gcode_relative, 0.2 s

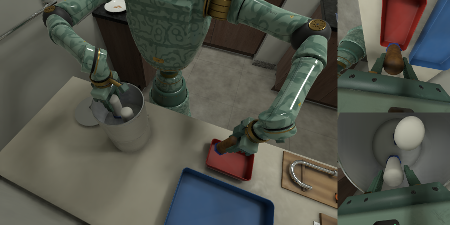R 497 -31 230, 0 0 -100, 99 15 0, 55. L 464 440 181, 0 -27 -96, 100 0 0, 45. Base. Camera 767 314 773, -49 -20 -85, -38 92 0

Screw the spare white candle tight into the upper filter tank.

T1 G91 G1 X0.7 Y-0.2 Z35.9
T2 G91 G1 X0.0 Y0.0 Z0.0 A0.0 B0.0 C0.0 S34.9
